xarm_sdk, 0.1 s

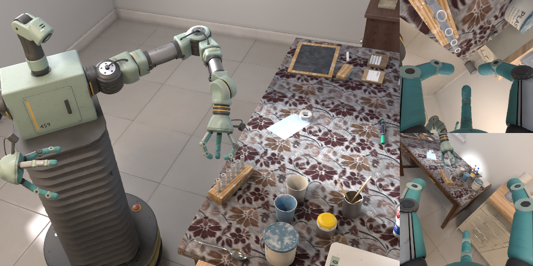R 419 -30 345, 20 94 -26, 97 -22 -4, 142, tips 0 -82 147, 71 41 147, -71 41 147. L 415 477 171, 57 -36 -74, 70 68 21, 45, tips 0 30 134, 27 -15 135, -26 -15 135. Camera 1492 107 1301, -72 21 -66, 35 93 -8
right.set_servo_cartesian([419.0, -29.5, 344.6, -170.5, -74.6, 68.2])
right.set_gripper_position(850)
right.move_thumb(0.0, -81.8, 146.7)
right.move_index(70.7, 40.8, 146.7)
right.move_middle(-70.7, 40.8, 146.7)
left.set_servo_cartesian([415.5, 477.3, 170.5, 163.8, 39.9, 123.7])
left.set_gripper_position(268)
left.move_thumb(0.0, 30.2, 133.7)
left.move_index(26.6, -15.4, 134.5)
left.move_middle(-26.2, -15.2, 134.7)

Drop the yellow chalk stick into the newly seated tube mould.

right.set_servo_cartesian([419.1, -29.5, 345.4, -170.6, -74.6, 68.2])
left.set_servo_cartesian([388.4, 493.0, 201.9, 163.9, 40.0, 123.7])
left.set_gripper_position(388)
left.move_thumb(0.0, 41.2, 142.7)
left.move_index(35.0, -20.1, 143.1)
left.move_middle(-35.7, -20.9, 143.3)
